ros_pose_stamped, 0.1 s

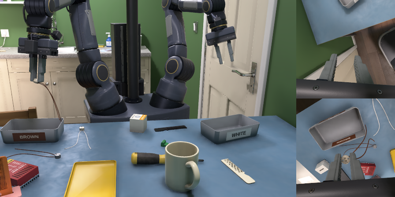R 307 -405 1106, 15 -14 -98, 55 83 -3, 15. L 276 303 1122, 31 15 -94, -56 -77 -31, 32. Base. Camera 1215 -346 1304, -90 31 -30, 32 95 0
right_pose: {position: {x: 0.3067, y: -0.4053, z: 1.1062}, orientation: {x: 0.284, y: 0.953, z: -0.044, w: 0.093}}
right_gripper: {position: 0.0151}
left_pose: {position: {x: 0.2758, y: 0.3034, z: 1.1223}, orientation: {x: -0.933, y: 0.315, z: -0.125, w: 0.122}}
left_gripper: {position: 0.0321}
base: {forward: 0.0000, left: 0.0000, turn_left: 0.000}

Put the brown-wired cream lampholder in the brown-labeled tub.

right_pose: {position: {x: 0.2833, y: -0.4395, z: 1.1078}, orientation: {x: 0.231, y: 0.965, z: -0.065, w: 0.107}}
right_gripper: {position: 0.0002}
left_pose: {position: {x: 0.2757, y: 0.3034, z: 1.1224}, orientation: {x: -0.933, y: 0.315, z: -0.125, w: 0.122}}
base: {forward: 0.0002, left: 0.0000, turn_left: 0.000}
